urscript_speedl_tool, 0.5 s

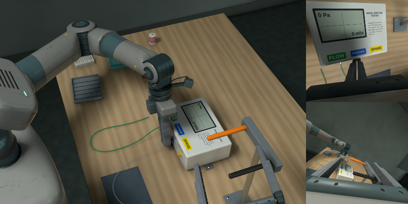R 159 727 491, -9 7 99, 93 -34 11, 128. L 35 1016 768, 9 97 -24, 33 -26 -91, 6. Camera 1056, 0 74 68, 100 1 0

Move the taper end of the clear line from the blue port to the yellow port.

speedl(in_tool([0.001, -0.001, 0.000, 0.00, 0.00, 0.00]), a=5) # right
rq_move(0) # right
speedl(in_tool([-0.027, -0.001, -0.001, -0.17, 0.00, -0.01]), a=5) # left
rq_move(255) # left
